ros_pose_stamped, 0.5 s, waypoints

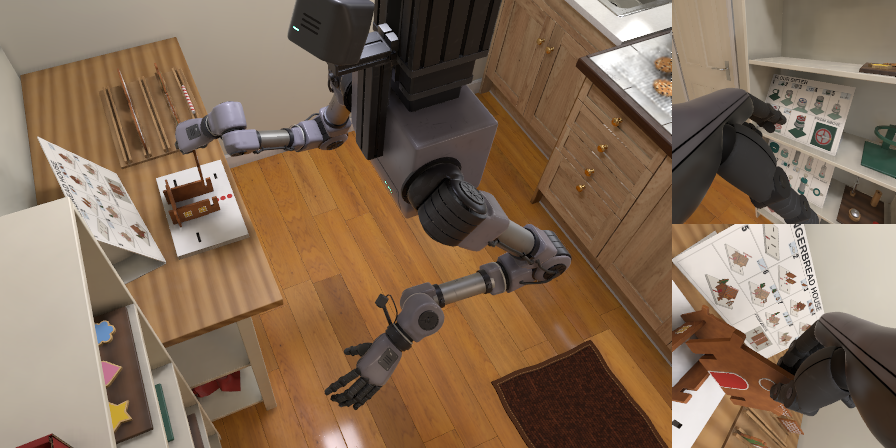R 430 -455 274, 0 -59 -80, 100 0 0, 2, tips 15 38 124, 21 55 125, 5 55 125, -12 43 56, -28 40 51. L 298 300 244, 63 -29 -72, -63 -74 -25, 96, tips 15 12 123, 26 -105 124, 5 -106 125, -16 -106 122, -40 -102 103. Base. Camera 475 717 1425, -22 -54 -81, -92 39 -1
right_pose: {position: {x: 0.4301, y: -0.4552, z: 0.2744}, orientation: {x: 0.674, y: 0.670, z: -0.220, w: 0.222}}
right_gripper: {position: 0.0018}
right_thumb: {thumb_x: 0.0150, thumb_y: 0.0380, thumb_z: 0.1239}
right_index: {index_x: 0.0211, index_y: 0.0550, index_z: 0.1250}
right_middle: {middle_x: 0.0050, middle_y: 0.0545, middle_z: 0.1252}
right_ring: {ring_x: -0.0118, ring_y: 0.0427, ring_z: 0.0561}
right_little: {little_x: -0.0277, little_y: 0.0401, little_z: 0.0509}
left_pose: {position: {x: 0.2977, y: 0.3004, z: 0.2440}, orientation: {x: 0.854, y: -0.364, z: 0.373, w: 0.010}}
left_gripper: {position: 0.0960}
left_thumb: {thumb_x: 0.0150, thumb_y: 0.0120, thumb_z: 0.1231}
left_index: {index_x: 0.0259, index_y: -0.1054, index_z: 0.1244}
left_middle: {middle_x: 0.0050, middle_y: -0.1062, middle_z: 0.1253}
left_ring: {ring_x: -0.0161, ring_y: -0.1064, ring_z: 0.1217}
left_little: {little_x: -0.0397, little_y: -0.1021, little_z: 0.1032}
base: {forward: 0.0000, left: 0.0000, turn_left: 0.000}

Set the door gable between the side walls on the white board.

right_pose: {position: {x: 0.4261, y: -0.4551, z: 0.1953}, orientation: {x: 0.655, y: 0.684, z: -0.227, w: 0.228}}
right_gripper: {position: 0.0000}
right_thumb: {thumb_x: 0.0168, thumb_y: 0.0546, thumb_z: 0.1180}
right_index: {index_x: 0.0201, index_y: 0.0468, index_z: 0.1222}
right_middle: {middle_x: 0.0050, middle_y: 0.0466, middle_z: 0.1210}
right_ring: {ring_x: -0.0117, ring_y: 0.0428, ring_z: 0.0562}
right_little: {little_x: -0.0275, little_y: 0.0402, little_z: 0.0508}
left_pose: {position: {x: 0.2973, y: 0.3004, z: 0.2440}, orientation: {x: 0.854, y: -0.364, z: 0.372, w: 0.010}}
base: {forward: -0.0001, left: 0.0001, turn_left: 0.000}
